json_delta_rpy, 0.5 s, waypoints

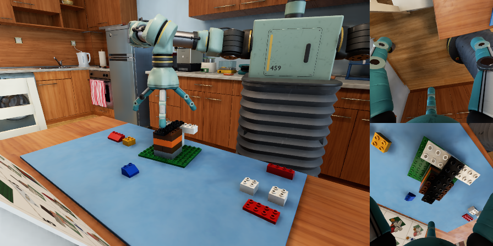R 401 -359 875, 0 0 -100, 12 99 0, 142, tips 0 -109 127, 95 55 129, -93 54 130. L 496 301 1010, 0 0 -100, 0 -100 0, 142, tips 0 82 147, 71 -41 147, -71 -41 147. Base. Camera 945 -98 1050, -90 -32 -31, -34 94 0

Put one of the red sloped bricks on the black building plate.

{"right": {"position": {"x": -2.7, "y": -26.2, "z": 22.3}, "rotation": {"roll": -0.4, "pitch": -3.4, "yaw": -8.3}, "thumb": {"thumb_x": 0.0, "thumb_y": 24.1, "thumb_z": 17.9}, "index": {"index_x": -21.1, "index_y": -12.1, "index_z": 16.0}, "middle": {"middle_x": 21.5, "middle_y": -12.4, "middle_z": 14.8}}, "left": {"position": {"x": 0.1, "y": -0.1, "z": -0.1}, "rotation": {"roll": 0.0, "pitch": 0.1, "yaw": 0.0}}, "base": {"forward": 0.0, "left": 0.1, "turn_left": 0.0}}
